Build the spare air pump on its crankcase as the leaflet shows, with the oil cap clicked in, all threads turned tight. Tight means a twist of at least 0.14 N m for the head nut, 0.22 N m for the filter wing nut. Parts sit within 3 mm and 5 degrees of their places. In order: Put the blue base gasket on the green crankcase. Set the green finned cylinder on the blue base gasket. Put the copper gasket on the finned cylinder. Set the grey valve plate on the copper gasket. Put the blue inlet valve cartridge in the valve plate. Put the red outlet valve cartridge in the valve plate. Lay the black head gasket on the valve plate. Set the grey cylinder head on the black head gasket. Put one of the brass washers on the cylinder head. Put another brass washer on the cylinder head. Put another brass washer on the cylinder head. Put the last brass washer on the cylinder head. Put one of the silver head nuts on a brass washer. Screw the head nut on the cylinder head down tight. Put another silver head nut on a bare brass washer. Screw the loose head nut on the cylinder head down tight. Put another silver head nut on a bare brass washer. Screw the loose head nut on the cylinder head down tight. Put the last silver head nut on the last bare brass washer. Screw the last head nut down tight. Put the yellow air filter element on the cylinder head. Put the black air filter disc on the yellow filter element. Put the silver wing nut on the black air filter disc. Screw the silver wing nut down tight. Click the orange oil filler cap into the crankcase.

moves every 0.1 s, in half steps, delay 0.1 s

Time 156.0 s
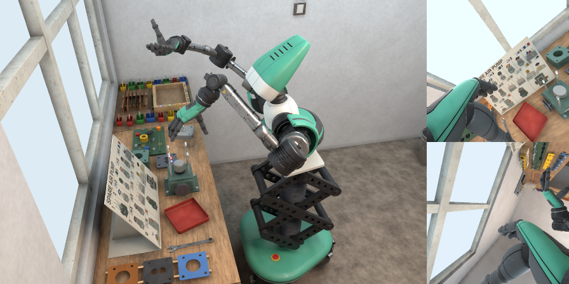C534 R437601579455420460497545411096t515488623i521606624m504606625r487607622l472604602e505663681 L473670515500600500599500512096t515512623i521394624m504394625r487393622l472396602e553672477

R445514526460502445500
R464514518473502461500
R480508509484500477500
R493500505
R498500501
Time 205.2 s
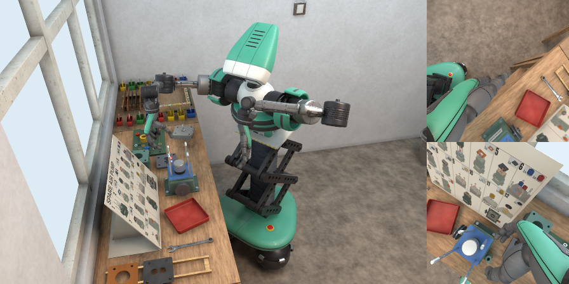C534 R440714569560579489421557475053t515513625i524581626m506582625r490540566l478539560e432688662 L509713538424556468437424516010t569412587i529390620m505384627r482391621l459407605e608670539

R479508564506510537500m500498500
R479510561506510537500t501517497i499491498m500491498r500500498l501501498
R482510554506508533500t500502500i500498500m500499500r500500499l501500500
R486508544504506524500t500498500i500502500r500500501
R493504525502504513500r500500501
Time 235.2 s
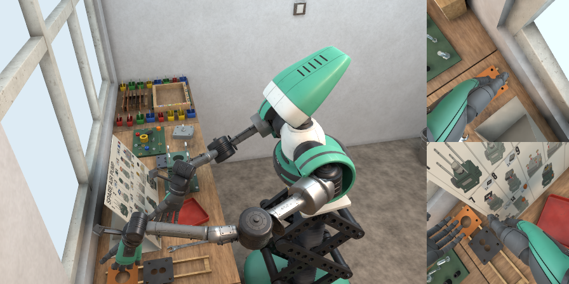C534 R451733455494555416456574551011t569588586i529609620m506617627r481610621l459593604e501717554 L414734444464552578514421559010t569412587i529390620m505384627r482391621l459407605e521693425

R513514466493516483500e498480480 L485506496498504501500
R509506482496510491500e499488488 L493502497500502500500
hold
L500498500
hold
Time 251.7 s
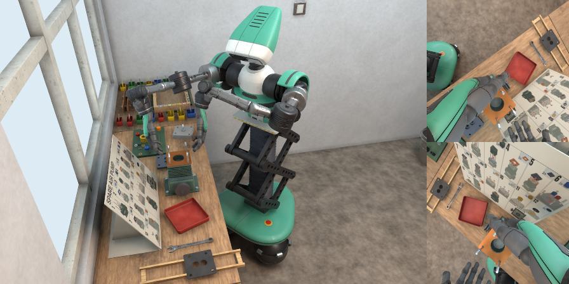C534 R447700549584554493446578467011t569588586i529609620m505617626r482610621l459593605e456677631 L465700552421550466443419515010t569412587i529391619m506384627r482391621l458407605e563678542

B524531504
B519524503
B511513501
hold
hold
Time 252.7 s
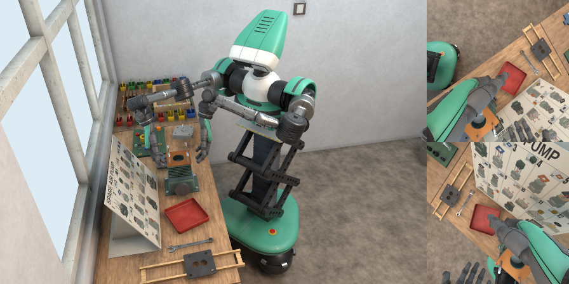C534 R451701531584555494447578467011t569588586i529609620m505617626r482610621l459593605e459677618 L469701535421550465443419513010t569412587i529391619m506384627r482391621l458407605e566678529

hold
hold
R498500501 L500494500
R485502510501500504500 L500472500
R472504522501500509500 L499446508
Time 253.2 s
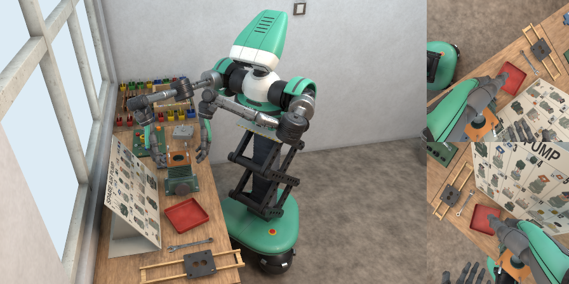C534 R451701532584555494447578467011t569588586i529609620m505617626r482610621l459593605e459677618 L469700535421550465443419513010t569412587i529391619m506384627r482391621l458407605e566678529

R456508538502500513500 L489432530504500499500
R447512549503500515500 L477432555509500499500e462454526
R447520557505498514500 L466456577512502499500e457452532
R452526560507498514500 L459482592513502501500e447470537
R457534561510498510500 L455498597516502501500e449476538
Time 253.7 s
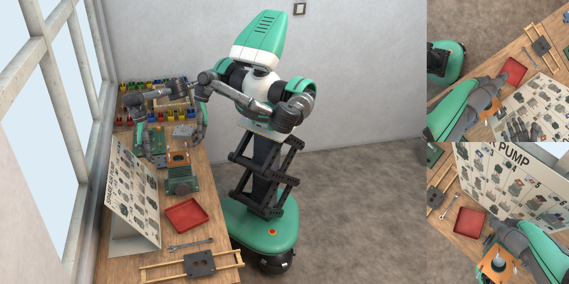C534 R439704542577564496438572469011t569588586i529609620m505617626r482610621l459593605e450680627 L465686546421553469442419509010t569412587i529391619m506384627r482391621l458407605e559668535

R461538563510498508500 L457506596516502501500
R467540564511498505500 L459522592514502500500e451492539
R474542564511498502500 L463542587513502501500e455506534
R480544565512500499500 L470566572510502500500
R482546566512500499500 L476586556510502500500
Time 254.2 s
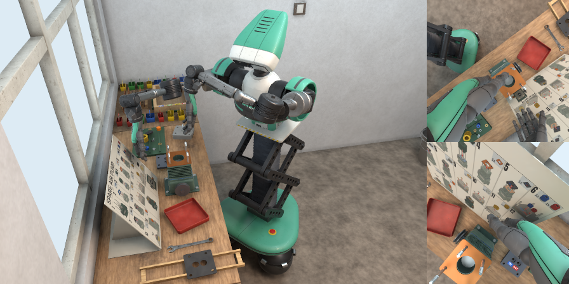C534 R429716561573569504434571475011t569588586i529609620m505617626r482610621l459593605e441689643 L453692573421556477442418498010t569412587i529391619m506384627r482391621l458407605e543667546

R488546567510498498500 L479594546508502501500
R492548566511500495500 L482596544507502500500
R496548568513500494500e488518552 L482596547507502500500
R499548569511500492500 L480596545507502500500e477534519
R501544565510500490500 L482596544507502500500
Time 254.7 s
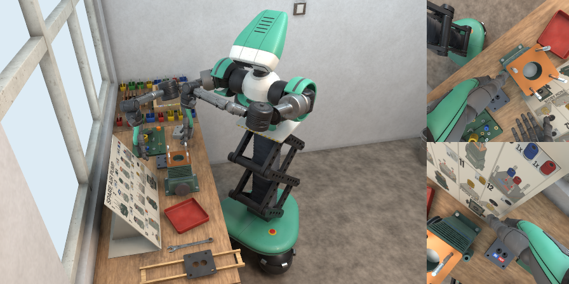C534 R427729580575565511437576483011t569588586i529609620m505617626r482610621l459593605e437695658 L447718586421558482442419493010t569412587i529391619m506384627r482391621l458407605e537678550

R505540560510502490500 L484590540
R505532545508502494500 L487574534504500499500
R503522532507500495500 L490550524504500499500
R501510516 L496526512
hold
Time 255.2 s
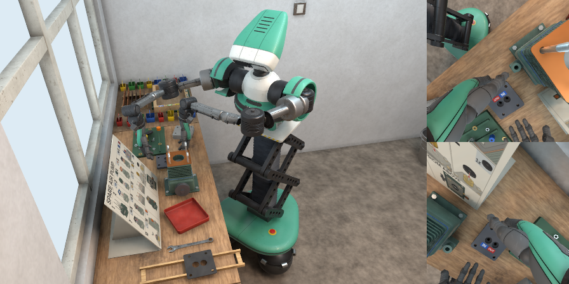C534 R428737592579559514442581489011t569588586i529609620m505617626r482610621l459593605e437698666 L444737595421559485442419490010t569412587i529391619m506384627r482391621l458407605e533685554

hold
hold
hold
Re496482505
Re493466505
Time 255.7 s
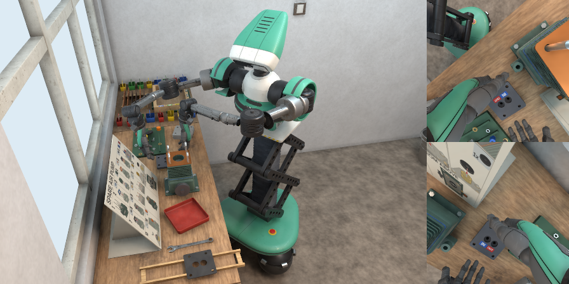C534 R428738592580559515442581490011t569588586i529609620m505617626r482610621l459593605e437697666 L444738595421559485442419489010t569412587i529391619m506384627r482391621l458407605e533686554

Re495458506
Re496458505 L500498500
Re498458504
Re498460501
R502498499e501458502
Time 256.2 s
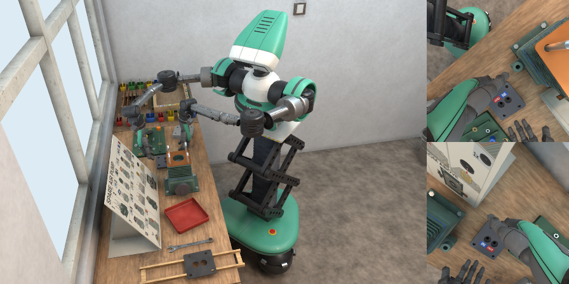C534 R428738592580559515442581490011t569588586i529609620m505617626r482610621l459593605e436686667 L443738595421559485442419489010t569412587i529391619m506384627r482391621l458407605e533686554

Re502462499
Re503458493
Re504456492
Re505458489
Re506458488
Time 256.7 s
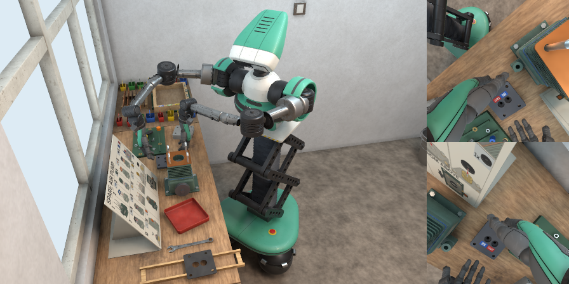C534 R428738592580559514442581490011t569588586i529609620m505617626r482610621l459593605e436677666 L444738595421559485442419489010t569412587i529391619m506384627r482391621l458407605e533686554

Re508460490
Re506468488
hold
hold
hold
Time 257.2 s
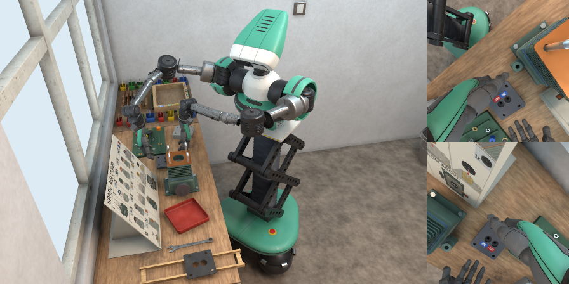C534 R428737592580559514442581490011t569588586i529609620m505617626r482610621l459593605e438668664 L444738595421559485442419489010t569412587i529391619m506384627r482391621l458407604e533685554

R500500500
hold
R500512500 L500512500
R497532500 L497532500501502502500
R496548501e492534499 L494548499e498532501
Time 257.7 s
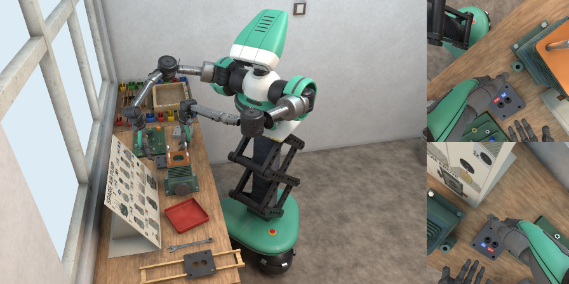C534 R428740592580559514442581490011t569588586i529609620m505617626r482610621l459593605e438669664 L443740595420559485442419489010t569412587i529391619m506384627r482391621l458407604e533686554

R497552500e493542500 L493552497500500500500e498544504
R506542501e493532505 L491542497e496540508
R518520502 L483520497e492520513
R529510507 L478508496e490508517
R527508508 L471506493m499494498
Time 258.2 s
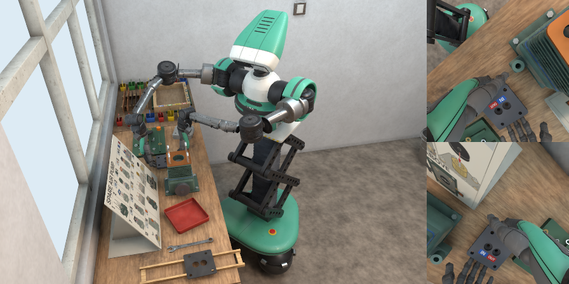C534 R430748593579560514441580489010t569588586i529610620m505615627r482611621l459593605e437676665 L440748595421559486441420489008t569412587i529391619m506387628r482390621l458407604e531694557

R523508506m500503500 L474508494m499494498
Rm500502501r500496501 L479508495m499495499r500502501
Rr500494502 Lr500504502
Ri500495502m500500501r501493502 Li500504502m499496500r500505502
Ri500494502r501492502 Lr500506502
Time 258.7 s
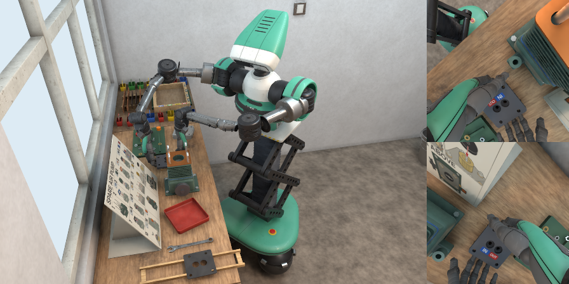C534 R431748593577563514438578489013t569588586i529613618m505618626r481614619l459593605e437675666 L439748595422562487439421489011t569412587i529388618m506384626r482387620l458407605e530694559

R512504504i500493502m501500501r501491503 L485502496i500505502r500507503
R512490504m501499501 L485488496i500505502
R512476504i499492503r500490504 L485474496i500506502m498496500r500508503
R514466502r500489504 L489462495i500507503
R517468503i499490504m500496501r500487504 L493464497i500510504m499502501r501512504
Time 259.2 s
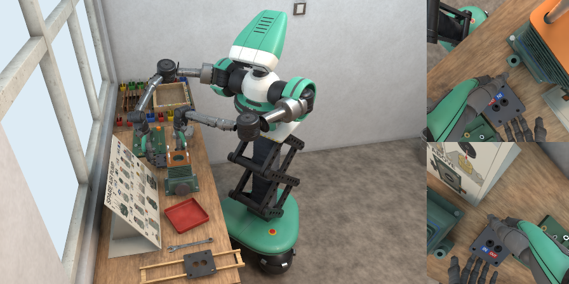C534 R431745593578561514440579489014t569588586i530614618m506620626r482614619l459593605e437674667 L438746594422562487439421489015t569412587i529385618m505378625r481384619l458407605e530693559

Ri499489504m500495501r501487504 L493478497m500504501r501514505
Ri499488504m500494501r501486504 Li499512504m500505501r501516505
Ri499488504r501486504 Li499513504m500506502r501517505
Ri499487504m500494502r501485505 Li499514504m500506502r501518505
Ri499487504r501485505 Li499514504m501506502r501518505
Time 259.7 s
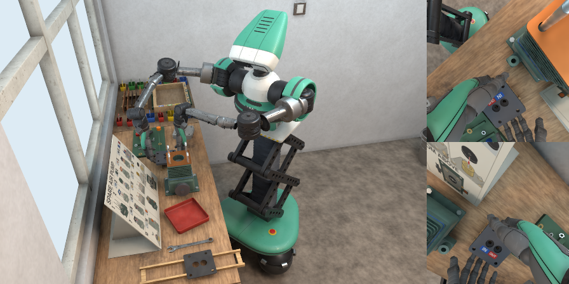C534 R431742593578561514440579489013t569588586i529613618m506618626r481613620l459593605e437673668 L438743595422561487440421490013t569412587i529387618m505380626r482386619l458407605e530691558

R519488499i499486504r501484505 L491482494i499514504m501506502r501518505
R524466493i499486504 L494460487i499514504m501506502r501519505
R527442486i499486504m499495502r501484504 L496436481i499514504
R532420480e506470488 L501412473i499514504m500506501r501519505e512452479
R536406478i499486504r502484504e510464483 L501400470r501519505e516430481
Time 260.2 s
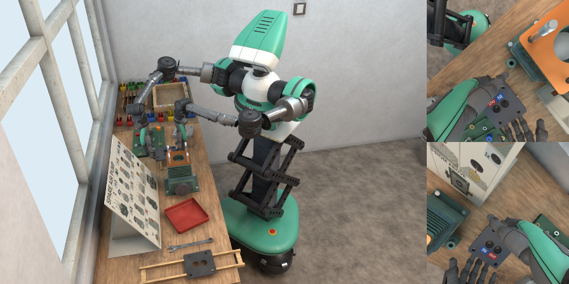C534 R432734591578562514439579489011t569588586i529611619m505617627r481611620l459593605e437671667 L440734592422562487439421490011t569412587i530389619m505383627r482388620l458407604e531688556

R534402476m500495501r502484504e511466480 L503394469r501520505e520420484
R534400476501500492500i499486504e511466478 L501392470i498514504e521426488
R536402475i499486504r502484505e513468474 L501394470r501520505e523430491
R536400475i499485504m500496501e517466471 L500392468m501504502e526432499
R536400475r502483505 L502394467500498510500r501520505e524434500
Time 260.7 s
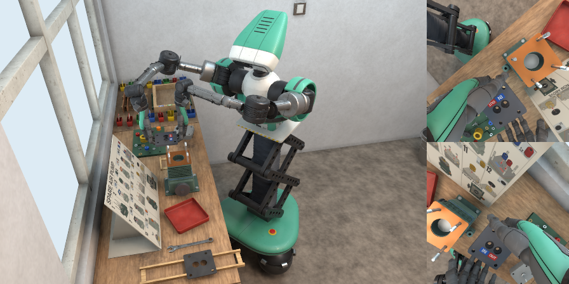C534 R435708584577562513439578489011t569588586i529611619m505616627r482611621l459593605e440661662 L444708585423562487439422490010t569412587i529391620m505384626r481389620l458407604e536670553

R544412465 L507408458
R556438444501500492500 L520434437m501503501
R566470427r501482504 L530466421499500508500r502520505
R569488418m500497502 L533484411
R564502424500500490500i499484505r501482504 L529498419i499512504
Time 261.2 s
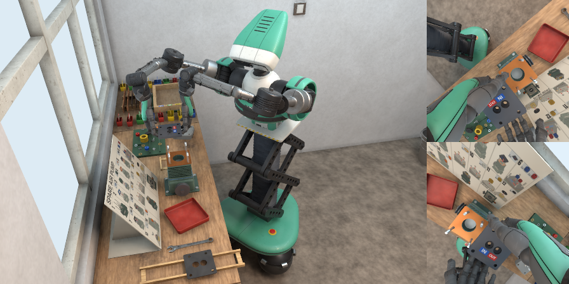C534 R443692570577562513439578490011t569588586i529610619m505616627r482610621l459593605e446654649 L452693571423562488438422491009t569412587i529391620m506384627r481390621l458407604e545660547

R554514445500502490500 L520510442m500502501r502521505
R543514470m500497501r502482504 L506512467
R530508491i498484504 L494504487
R524500500m500497500 Li499513503
Lm500503500
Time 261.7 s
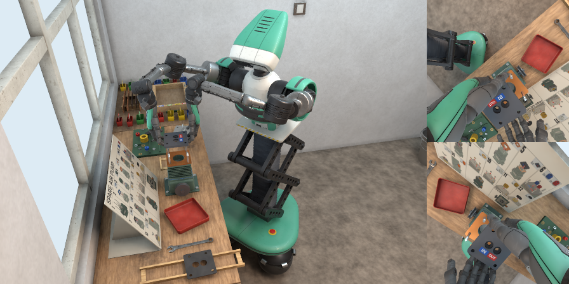C534 R449695559578562512439579490010t569588586i530610620m506616628r482610621l459593605e450656638 L458695561423562489438422491010t569412587i529390620m506384627r481389621l458407604e555662539

Lr502522506
R525498497m500498500 L487494492m500502500
R527500486501498492500 L489496484498496511500i499512503r502522505
R529504475500496490500 L491500472
R532506468500496490500m500499501 L492502464497494509500r502523505
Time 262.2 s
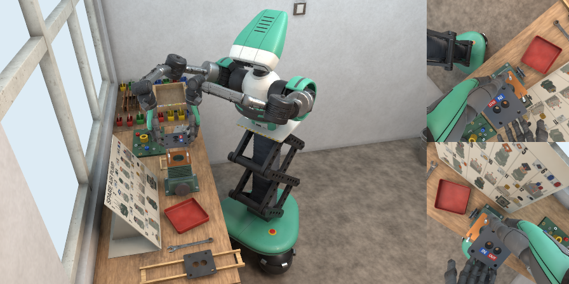C534 R449695557577562512439578490010t569588586i529609620m506616627r482610621l459593605e451657636 L458696559423562488438422491010t569412587i529391620m506384627r481389621l458407604e555662538

R532508468500496490500i498485503 L492504464495494511500
R529512482 L491506477r502523504
R527514493 L489508491
R526506502501498492500 L486504498m500501501
R524500503r501482504 Li499511502
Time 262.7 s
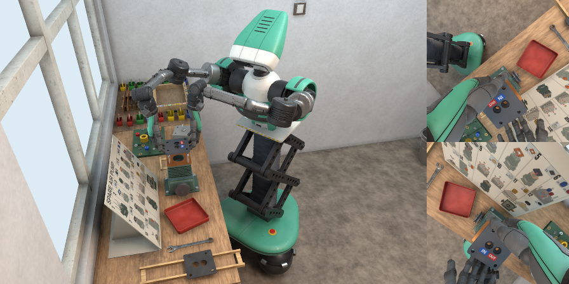C534 R451699552578562513439579488010t569588586i529609619m506616627r482610621l459593605e454660630 L460699553423562486439422491009t569412587i529391620m506384627r481390621l458407604e558664536

hold
Rm500499500 L485492496
hold
R523504501i498485504 L486498498499496508500i499510503
R524508500 L486504498
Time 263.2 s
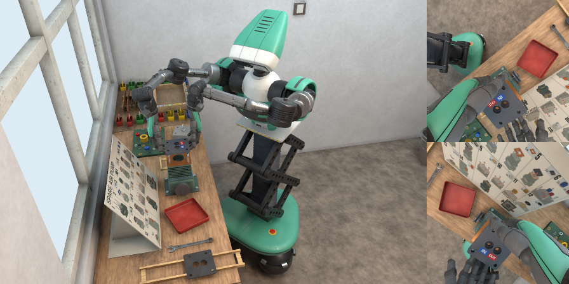C534 R451699552577562513439578488010t569588586i529609619m506616627r482610621l459593605e454660630 L459699553423562486439422491010t569412587i529391619m506384627r481390621l458407604e558664536

R524510500503498491500e503502498 L487506495500496510500
R523510501 L487504495r503523504
R524506503 L488500496
R524500503 Lm500501500
hold
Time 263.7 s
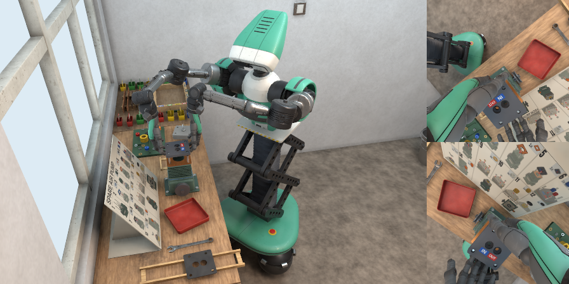C534 R451702552577562514440579488010t569588586i529610619m506616627r481610621l459593605e454660629 L460702553423563486438422490010t569412587i529391619m506384627r482390621l458407604e558666536

hold
R523514501 L485512496i500510503
R523532501 L485530496r503523505
R523540501 L486536498i499509504
R521536502m500500501 L488528496m499500500r502524505
R517526500 L492518499r502524505
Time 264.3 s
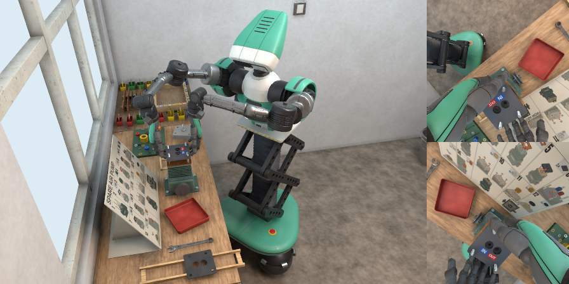C534 R451708552577562514440579488010t569588586i529610619m506616627r481609621l459593605e452663630 L460709553423562486438422490010t569412587i529390620m506383627r482390621l458407604e558669534

R514516500 L497510500i499510503
R510514500m500501499 L500510500m500499500
R506516498i499488503m500503499r502486503 L502510499i500507501
R500514497m500505498r502488502 L504508499i500504500m499493498r502517503
R498504497i500493502m500506498r502492502 L509498499i500501499r502513502
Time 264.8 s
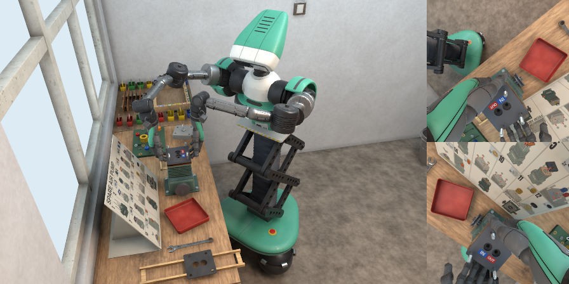C534 R449711551577562514439579488005t569588586i528603622m505613628r482603623l459593605e452665629 L462712554422561486439421490005t569412587i529397622m506387628r482398623l458407604e560670533

R496472498i500496501m500501499r502495501 L512468499i500498499m500499500r502511502e513482498
R497446500i501500500r501498501 L511444502i500493498r501506501e509470503
R496438501i501507498r499506499 L511438505i500493498r499491499
R494448499i501510497r498511497 L508448504i500494499r498484497
R496468498i500509497r498511497 L503466500r498485496
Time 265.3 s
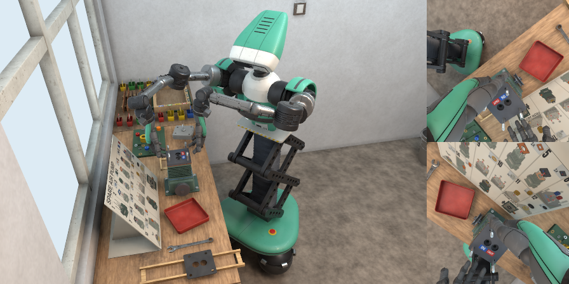C534 R447703551579559515442581488007t569588586i529602622m505617626r483600624l459593605e456664624 L464702554421559485442419490009t569412587i529392620m505383627r483403625l458407604e563665533

R500490500r499507498 Lr499491497
hold
Ri500501500
L503496500
L519482499500506500500
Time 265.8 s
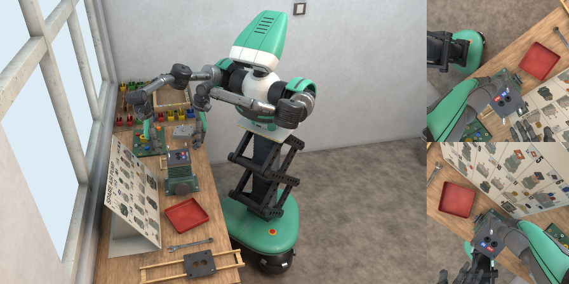C534 R447700551580559515442581488011t569588586i529609620m505617626r482609621l459593605e457664624 L465700554421559485442419490011t569412587i529390620m505383627r482391621l458407604e563665533

R500498500 L542468497500514500500
L574476495500524497500
L596494491500530497500
L606506492500534497500
L608510491500536497500
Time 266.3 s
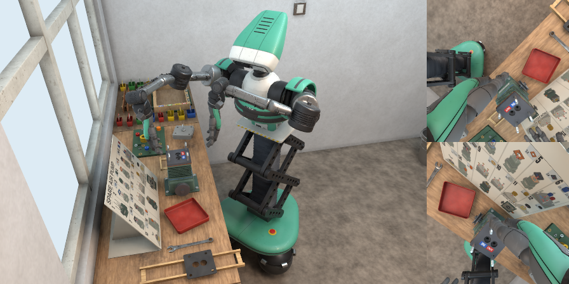C534 R447700551580559515442581488011t569588586i529609620m505617626r482609621l459593605e457664623 L481696553420560500440420501011t569412587i529390620m505383627r482391621l458407604e577666529

L606512492500536497500
L600510494500534497500
L583508496500526497500
L559506498500520497500e557506509
L529504499e529500507
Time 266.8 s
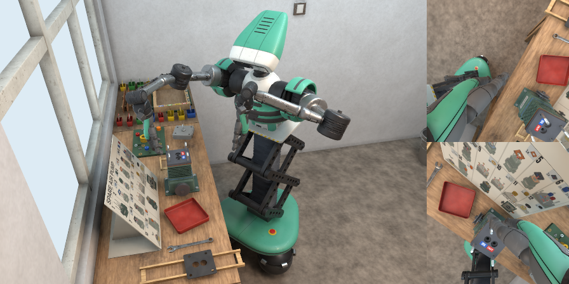C534 R447700551580559515442581488011t569588586i529609620m505617626r482609621l459593605e457664623 L508698552424561523442421519011t569412587i529390620m505383627r482391621l458407604e606673527

hold
hold
hold
hold
hold
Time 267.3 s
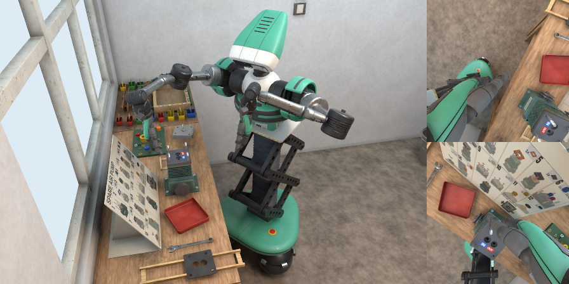C534 R447700551580559515442581488011t569588586i529609620m505617626r482609621l459593605e457664623 L509698552425561524442421519011t569412587i529390620m505383627r482391621l458407604e607673527

L502498499
hold
L502500499
hold
hold
hold
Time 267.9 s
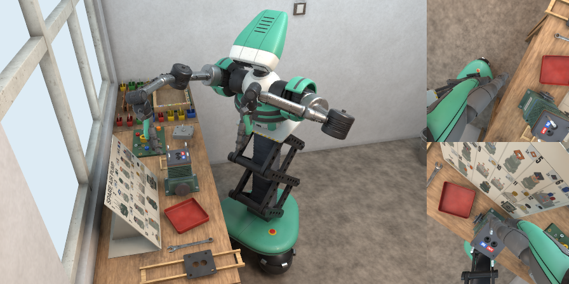C534 R447700551580559515442581488011t569588586i529609620m505617626r482609621l459593605e457664623 L509698551425561524442421519011t569412587i529390620m505383627r482391621l458407604e608673527

Rt502498502m500498501
Rt506478515i496499502m499481502r501493501l500499500
Rt494445532i491498503m499446491r504461497l505481501
Rt462418536i490497504m500435466r508435472l514456489
Rt448424522i491496502m502451449r507444451l518451468
Rt456451506i494497501m502479458r505471450l512467457
Rt478476497r501494471l508489470
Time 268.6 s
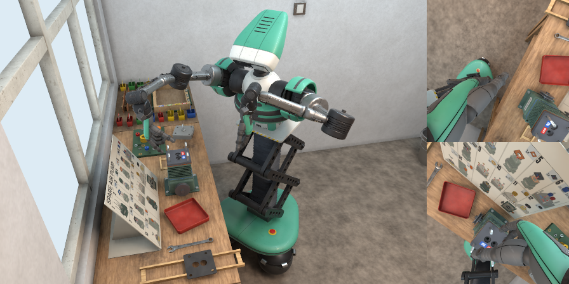C534 R447700551580559515442581488058t533503626i517606623m506546587r490542585l473542584e457664623 L509698551425561524442421519011t569412587i529390620m505383627r482391621l458407604e608673527

Rt490490497
Rt493496499m500500498r500500497l501500495
Rl501500498 B497499496
Rl501500498 B487497483
Rl500500498 B472494465
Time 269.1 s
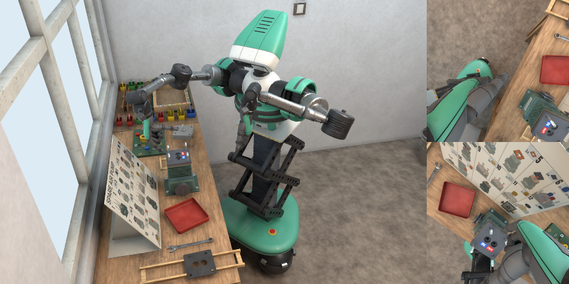C534 R446700552580559514442581489072t515487623i515606623m506544574r490540566l479539562e458664627 L509699552425561525442421520011t569412587i529390620m505383627r482391621l458407604e606673528

B462492452
B460491450
R504494509 B466492458
B480495475
R497506485502500499500
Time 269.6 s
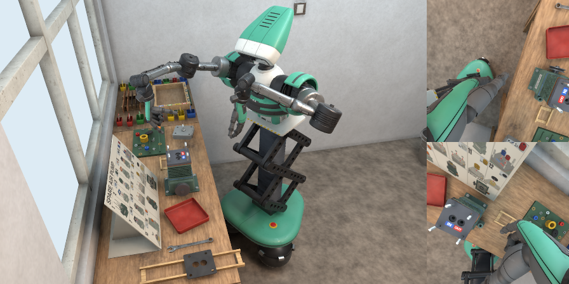C534 R444699590581559501441581498072t515488623i515606623m506544574r490540566l478539560e466663659 L505698580430561536446421529011t569412587i529390620m505383627r482391621l458407604e597673538

hold
hold
hold
hold
hold
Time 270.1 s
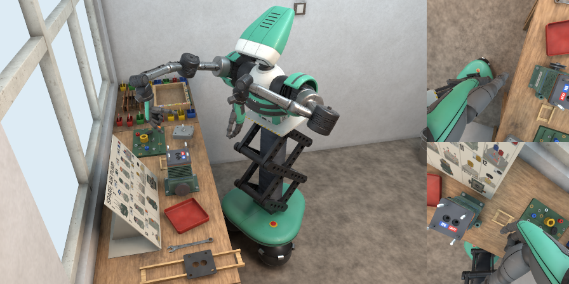C534 R443700587581558501442581499072t515488623i515606623m506544574r490540566l478539560e465664658 L504699577430561537446421529011t569412587i529390620m505383627r482391621l458407604e597673537

hold
hold
hold
hold
R494508509495490506500t500510502i500488502
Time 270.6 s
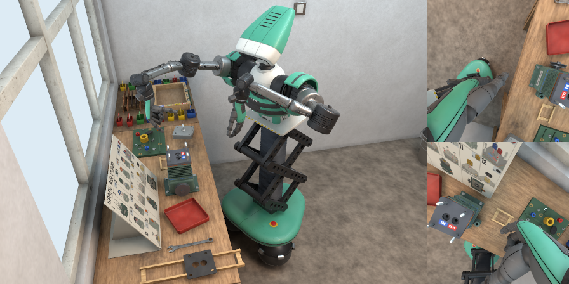C534 R443700588581558501442581498072t515488623i515606623m506544574r490540566l478539560e466664658 L504699578430561537446421529011t569412587i529390620m505383627r482391621l458407604e597673537

R486520515491478511500t500516502i500483502
R478526520488472514500t500516501i500484501
R476530522487468516500t500511500i500488500
R476530522485468517500t500509500i500488500
R479530522485468517500t500512500i500488500
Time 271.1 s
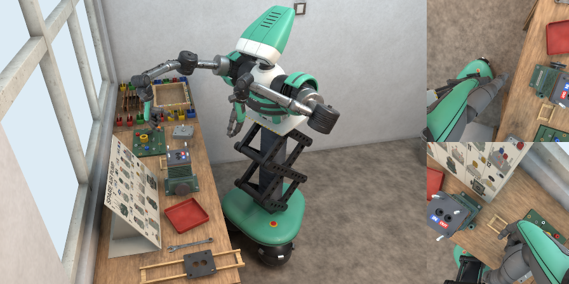C534 R438707593572568513436573477044t515506625i515585625m506544574r490540566l478539560e461664667 L504698578430561537446421529011t569412587i529390620m505383627r482391621l458407604e597673537

R477530523485468517500t500512500i500488500
R477530523485468517500t500510500i500495500
R477530523485468517500t500499500i500499500e485502542
R477530523485468517500t501506499i501490499m500500499r500501499l500500499e486502544
R477530523485468517500t500501500i500498500m500499500l501500500e488506545
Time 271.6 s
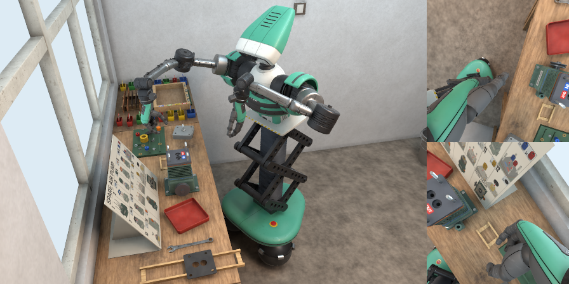C534 R431716599555580522436558449027t515517625i515574625m506544574r490540566l478539560e456665679 L504698578430561537446421529011t569412587i529390620m505383627r482391621l458407604e597673537

R478532525487468516500t500505500e489510544
R478532525487468516500m500500501
R478530525486468515500r500500501
R477530526484468516500
R477530526485468517500
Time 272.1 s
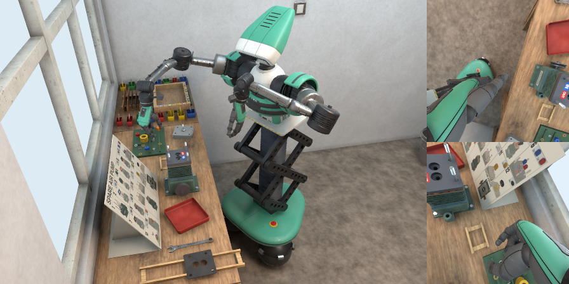C534 R424725606535590525448541425020t515522625i515571625m506543575r490541566l479539560e453669691 L504698578430561537446421529011t569412587i529390620m505383627r482391621l458407604e597673537

R479530526485468517500
R479532526487468516500
R477532526487468516500
R477532526486468515500
R478532528484466516500e500518539
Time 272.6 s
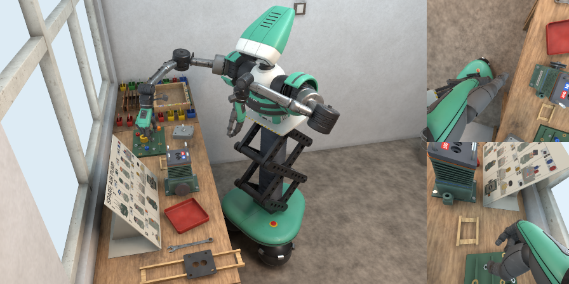C534 R418733612515597521466525409020t515522625i515572625m506543575r490541566l479539560e452674700 L504698578430561537446421529011t569412587i529390620m505383627r482391621l458407604e597673537

R478532528485466517500e503518539
R478532528485468517500
R478534528486468515500
R478532528486468515500
R478532528487468516500
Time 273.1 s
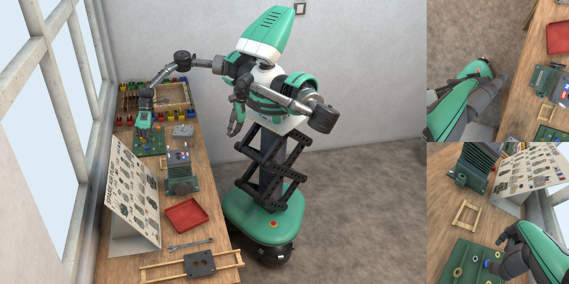C534 R411742619495599509493509401020t515522625i515572625m506543575r490541566l479539560e453680711 L505698578430561537446421529011t569412587i529390620m505383627r482391621l458407604e597673537

R480528524489472515500
R484522519491478511500
R491512511495488506500
R496504505497496502500
hold
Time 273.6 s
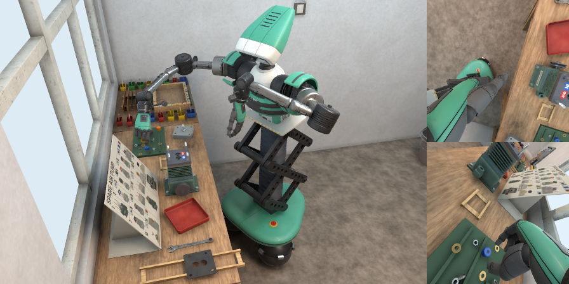C534 R406748624483598498515500401020t515522625i515572625m506543575r490541566l479539560e454686716 L504698578430561537446421529011t569412587i529390620m505383627r482391621l458407604e597673537

hold
R501520492
R502540486
R502546489
R501538494
